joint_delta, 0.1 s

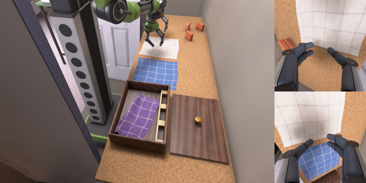R joints -63 8 75 17 -91 65, 290 159 899, 37 -2 -93, 93 -4 37, 36, tips 0 -27 146, 12 26 146, -12 26 147. L joints 32 -20 104 -11 -99 -35, 300 349 900, 36 -2 -93, -93 4 -36, 36, tips 0 27 146, 12 -26 147, -12 -26 146. Torso joints 833. Base. Camera 354 -759 1451, -14 66 -74, 98 20 0

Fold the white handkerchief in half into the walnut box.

R502508478510510493500t500500500i500500500m500500500 L497508481493501505501t500500500i500500500m500500500 B500500500
